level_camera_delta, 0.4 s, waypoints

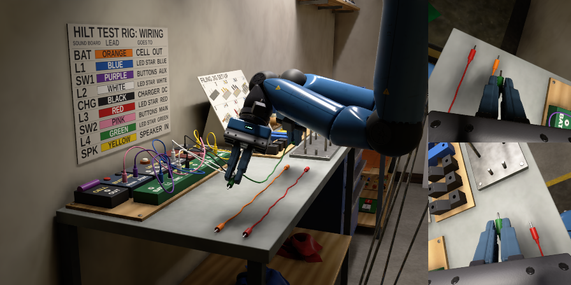R 244 295 1369, 15 82 55, 82 21 -53, 11. L 39 284 948, -35 81 -48, -93 -24 27, 11. Base. Camera 1236, 0 22 98, 100 1 0

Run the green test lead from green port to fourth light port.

R427427496479516543489 L443436592548487516489 B500500500
